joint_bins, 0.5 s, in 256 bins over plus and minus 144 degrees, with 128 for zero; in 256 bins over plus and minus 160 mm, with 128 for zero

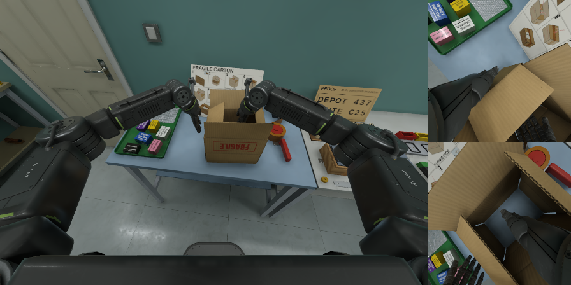R joints 71 33 -75 85 78 -65 137, 605 -50 1085, 16 87 -47, 21 -50 -84, 25, tips 47 87 62, 23 121 81, 4 129 86, -15 122 82, -33 103 71. L joints 74 28 -79 81 80 -63 136, 605 8 1085, 10 -87 -47, -24 -48 84, 25, tips 47 -87 62, 23 -120 81, 4 -128 85, -15 -122 82, -34 -103 72. Torso joints 867. Base. Head 0 52. Camera 131 0 1529, 61 0 -79, 0 -100 0

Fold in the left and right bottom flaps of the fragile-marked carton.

130 129 131 129 132 126 127 77 128 128 128 128 128 128 128 128 128 128 128 128 128 128 128 131 129 130 129 132 126 128 78 128 128 128 128 128 128 128 128 128 128 128 128 128 128 128 128 128 128 128 128 128
